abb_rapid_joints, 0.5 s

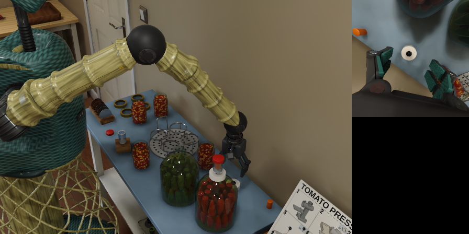R joints 122 -10 21 87 -16 -35 -36, 791 76 878, 2 7 -100, -93 36 1, 88. Torso joints 675. Camera 837 -1118 1911, -19 81 -56, 98 22 -2
MoveAbsJ [122.5,-10.1,20.8,86.7,-15.6,-34.6,-36.5], vmax, fine, tool0;
g_MoveTo 87.9;
Set_torso [674.5];

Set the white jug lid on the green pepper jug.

MoveAbsJ [117.1,-12.5,18.8,81.7,-18.8,-37.0,-40.0], vmax, fine, tool0;
